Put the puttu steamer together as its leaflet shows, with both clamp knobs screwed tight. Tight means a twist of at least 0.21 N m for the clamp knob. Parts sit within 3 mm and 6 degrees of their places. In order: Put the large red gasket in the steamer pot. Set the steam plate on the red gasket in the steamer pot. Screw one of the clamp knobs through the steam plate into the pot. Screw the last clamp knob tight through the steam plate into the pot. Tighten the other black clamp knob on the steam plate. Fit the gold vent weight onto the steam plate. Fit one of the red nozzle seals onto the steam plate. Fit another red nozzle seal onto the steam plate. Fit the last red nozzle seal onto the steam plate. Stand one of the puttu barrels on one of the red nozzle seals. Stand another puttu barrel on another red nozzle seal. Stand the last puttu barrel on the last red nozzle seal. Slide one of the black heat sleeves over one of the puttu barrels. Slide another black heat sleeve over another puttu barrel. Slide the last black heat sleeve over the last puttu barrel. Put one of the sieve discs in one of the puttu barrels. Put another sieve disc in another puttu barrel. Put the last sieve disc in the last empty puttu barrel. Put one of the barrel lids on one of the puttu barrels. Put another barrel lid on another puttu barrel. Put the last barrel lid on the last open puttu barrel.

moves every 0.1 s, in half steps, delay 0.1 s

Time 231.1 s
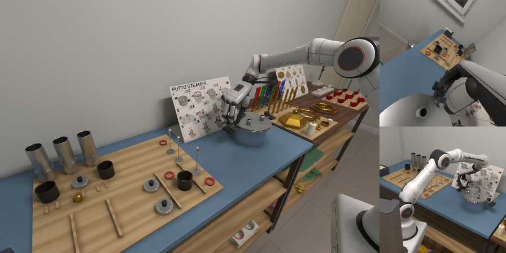C530 R555614452501600500417500444023t521544676i533588678m509587678r486557594l470556584e614524381

Rt500505499i500498499m500497499r500500499
Rt501511497i499496498m500494497r500500496l500500496
Rt501512496i499495498m499493497l501500496
R500498498500516500500t501512496m499493497r500500496l501501496
R500498496500540500500i499495499r500500496l501501496
R502496496502564502500t501513497i499494499m500493498r500500496
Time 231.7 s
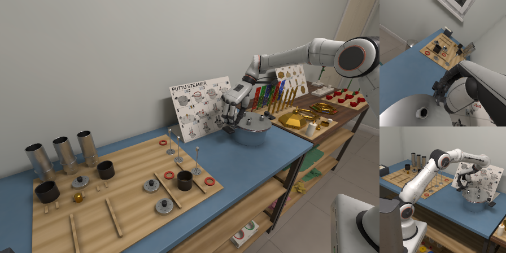C530 R555614452501600499415501448018t521546676i533586677m508585677r486557590l470556580e615523380

R502496496502582502500t502517495i499492498m500492497r500501496l500501497
R502498496502588500500t502519494i499491497m500491496r500501496l500501497
R502498496502590500500t502518494i499492497m500491496r500501496l500501497
R502498494504582502500t501517495m500491497r499501496l500501497
R502498494504572502500t501516495i498493498m500492497r499501497
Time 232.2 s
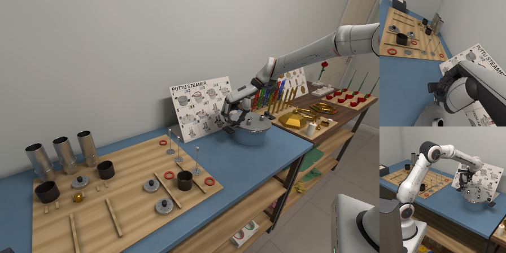C530 R555614452501600498402501519017t522547676i534585677m509585677r486558584l470558575e621508363

R502498494504562500500t501515496r499501497l500501498
R502498496504554498500r500502498
R500498496502546498500t501513496l500501499
R500498496502540498500i499493498m499492497r500502499
R502498496502536498500t501512497
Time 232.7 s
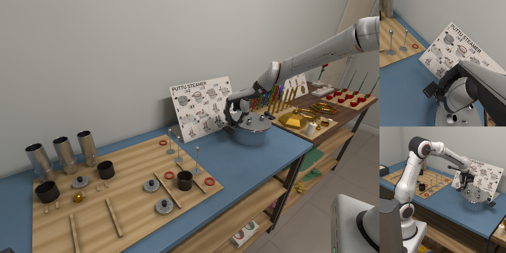C530 R555614451499600499428501569017t521547676i533586677m509585678r486560580l469559572e623502350

R502498496502532498500t501511497i499494498m500493497
R500498496502530498500
R500498496502528498500t501510497
R502498496500528498500m500493498
R500498496500530498500
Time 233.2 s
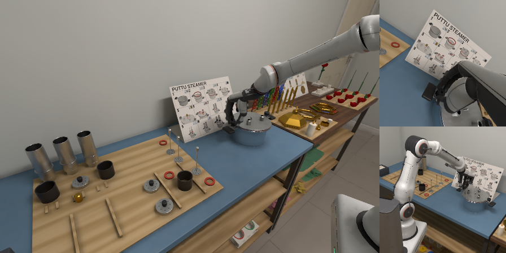C530 R555614451499600499453500588018t521547676i534586677m509586678r486560579l469560572e622500346

R500498498500534498500
R500500498500538498500
R500500496500544498500t501509498i499495499
R500498496502554498500
R500500498500564498500
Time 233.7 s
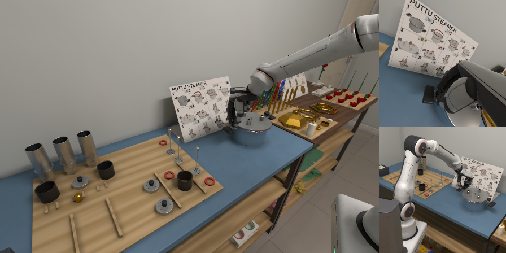C530 R555614451499600499485501599018t521547676i534586677m509586678r486560579l469560572e619501345

R500500498500576498500t501508498m499494498
R500500500500586498500t500507498i499496499m500495498
R498498500500592496500t500506498i499497499m500496498
R498498500498594496500t500505498
R498498500498592498500t500506499m500497499
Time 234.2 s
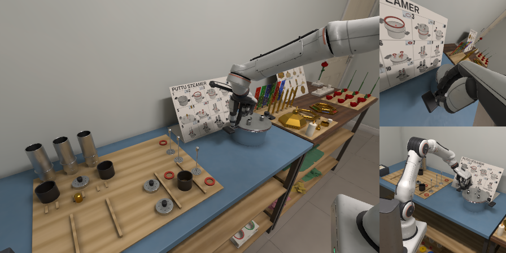C530 R555614451498600500556501583019t521546676i533586678m509585678r486560579l469560572e606507352

R498498500498592498500t501507498m500496498
R498498500498588498500t502511498i499496499m500494498
R498498500498586498500t502510498
R500498500498576500500t502508498
R500498500498564500500t502507498m499494498
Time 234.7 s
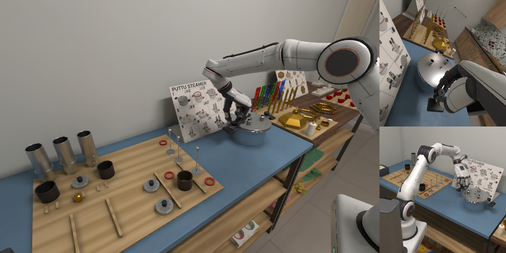C530 R554614452500600501599500512018t521547676i533586678m509586678r486560579l469560572e591526368

R500498500498544500500t501505499i500497499m499495498
Rt501504499m500496498
Rt501503499i500498499r500500501l501499501
R500498498t501503499r500500502l501499502
hold
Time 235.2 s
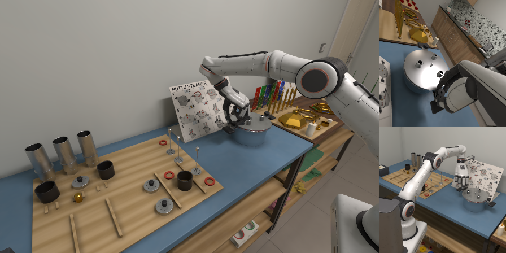C530 R554614452500600500598500479019t521546676i534586678m509586678r486560580l469560572e588537376

Rt500501500i500499500m500498500r499500500
Rt500500501i500500501m499500500r500500498l500501499
Rt500499500i500501500m500501500
Rt500498500i500502500m500502500
Rt500497499i500502499m500502499
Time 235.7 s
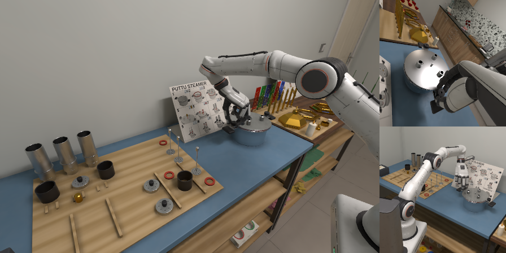C530 R554614452500600500598500479021t521545677i534588678m509587678r486560580l469560573e588537376

Rt500496500i500504500m500503500
Rt500494500i500507500m500509500r500499502l500499502
Ri500505500m500507500r500498509l501496505
Rm500504500r500499507l501497509
Rr500499504l501499505
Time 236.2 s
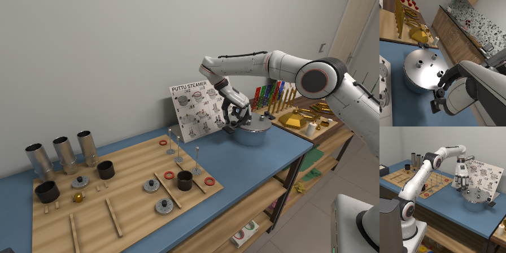C530 R554614452500600500598500479036t521538676i534595678m509596678r486558585l469557576e588537376

R502498498500482500500r500500503l500500502
R504500494500454500500l500500502
R504498492500432502500r499501504
R502496494500418502500r499500503l501500502
R502496494502414500500r500500503l501500502
